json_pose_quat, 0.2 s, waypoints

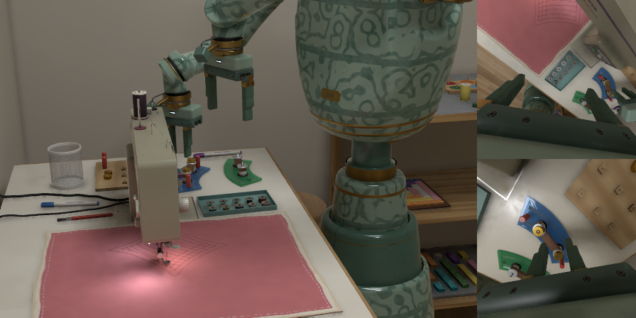R 353 -319 76, -1 0 -100, 40 -92 0, 32. L 409 -43 252, 0 0 -100, 0 -100 0, 110. Base. Camera 1397 1222 696, -59 -74 -33, -78 63 -2
{"right": {"position": [0.353, -0.319, 0.076], "rotation": [0.000, 0.978, 0.206, -0.007], "gripper": 0.032}, "left": {"position": [0.409, -0.043, 0.252], "rotation": [0.001, -1.000, 0.000, 0.001], "gripper": 0.110}, "base": [0.000, 0.000, 0.000]}

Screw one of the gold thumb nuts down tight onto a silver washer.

{"right": {"position": [0.397, -0.352, 0.076], "rotation": [0.003, 0.962, 0.274, -0.004]}}
